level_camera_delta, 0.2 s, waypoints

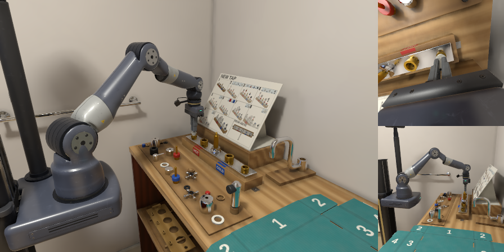R 23 410 1114, 0 100 0, -50 0 87, 7. Base. Camera 510, 0 34 94, 100 1 0

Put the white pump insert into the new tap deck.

R500505500500500500498 B500500500
